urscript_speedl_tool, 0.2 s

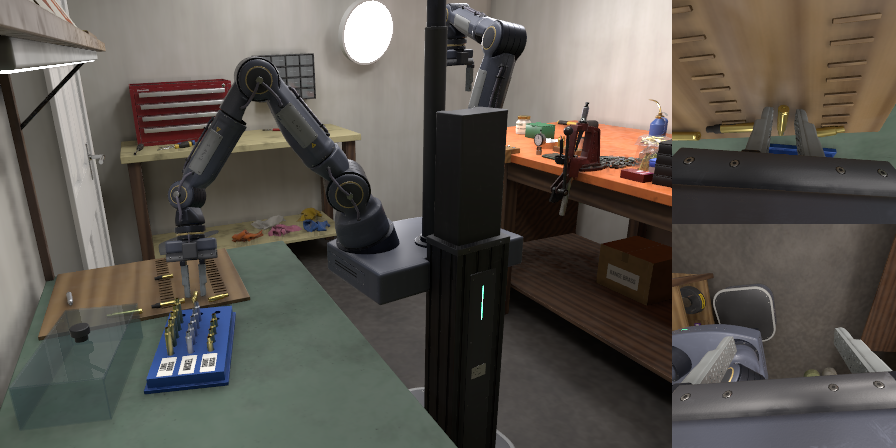R 378 139 1770, 0 100 0, 88 0 48, 110. L -345 522 1117, 6 94 -34, 99 0 16, 24. Base. Camera 547, -1 31 95, 100 4 0

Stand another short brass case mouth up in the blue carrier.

speedl(in_tool([0.000, 0.002, 0.000, 0.00, 0.00, 0.00]), a=5) # right
rq_move(0) # right
speedl(in_tool([-0.001, 0.002, -0.003, 0.00, 0.00, 0.00]), a=5) # left
rq_move(255) # left
set_base([0.000, 0.000, 0.00])
